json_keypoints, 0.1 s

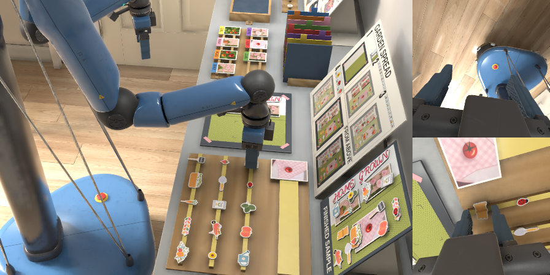R 495 -285 36, 0 1 -100, -41 -91 -1, 35. L 301 290 38, 0 0 -100, 0 -100 0, 94. Base. Camera 168 -1175 953, 17 72 -67, 97 -23 0
{"right": {"points": [494.8, -286.0, 155.9, 506.6, -260.5, 36.1, 484.1, -310.3, 35.8]}, "left": {"points": [300.7, 290.1, 158.0, 300.7, 233.1, 38.0, 300.7, 347.1, 38.0]}, "base": [0.0, 0.0, 0.000]}

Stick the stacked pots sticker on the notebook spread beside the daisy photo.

{"right": {"points": [495.4, -285.7, 145.4, 505.8, -260.8, 25.3, 483.8, -310.8, 25.5]}, "left": {"points": [300.8, 290.1, 158.0, 300.8, 233.1, 38.0, 300.8, 347.1, 38.0]}, "base": [-0.1, -0.2, 0.000]}
